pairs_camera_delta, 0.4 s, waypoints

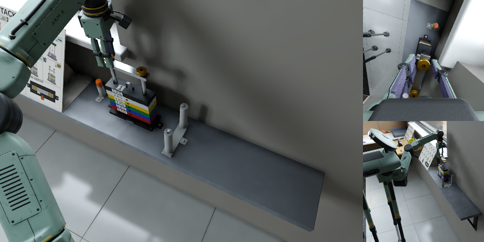R -214 -189 781, -3 57 82, 18 -81 56, 37. Base. Camera 806, 2 -56 -83

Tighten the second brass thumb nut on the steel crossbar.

position x=+0 y=-1 z=+1 rotation rx=+0.8 ry=-17.9 rz=-26.0 grip=-14 | base forward=+0 left=+0 turn_left=+0.0
